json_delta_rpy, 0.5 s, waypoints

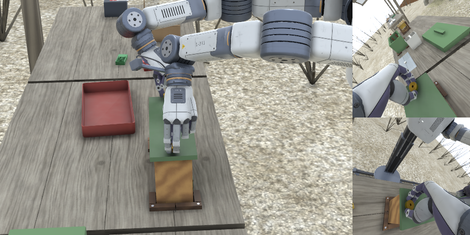R 609 -146 165, 1 2 -100, -86 52 0, 19, tips 14 28 124, 24 61 124, 6 63 124, -10 43 56, -22 42 51. L 615 147 167, 1 0 -100, -7 -100 0, 19, tips 14 -30 124, 24 -64 125, 6 -63 124, -10 -43 56, -22 -42 51. Base. Camera 679 1350 850, -5 -89 -45, -100 7 -1

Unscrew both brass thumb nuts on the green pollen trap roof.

{"right": {"rotation": {"roll": -1.0, "pitch": 0.3, "yaw": 38.8}, "grip": 0.04, "thumb": {"thumb_x": 1.9, "thumb_y": 19.4, "thumb_z": -6.1}, "index": {"index_x": -1.4, "index_y": -5.9, "index_z": -1.6}, "middle": {"middle_x": 0.0, "middle_y": -6.3, "middle_z": -2.1}, "ring": {"ring_x": 0.4, "ring_y": -1.2, "ring_z": 0.3}, "little": {"little_x": 0.7, "little_y": -0.8, "little_z": 0.5}}, "left": {"position": {"x": 2.0, "y": -0.1, "z": 0.0}, "rotation": {"roll": 0.2, "pitch": 0.4, "yaw": 39.1}, "grip": 0.04, "thumb": {"thumb_x": 5.8, "thumb_y": -19.0, "thumb_z": -6.0}, "index": {"index_x": -1.2, "index_y": 9.0, "index_z": -2.7}, "middle": {"middle_x": 0.0, "middle_y": 4.7, "middle_z": -2.4}, "ring": {"ring_x": 0.7, "ring_y": 0.8, "ring_z": 0.9}, "little": {"little_x": 0.7, "little_y": 0.8, "little_z": -0.3}}, "base": {"forward": 0.0, "left": -0.1, "turn_left": 0.0}}
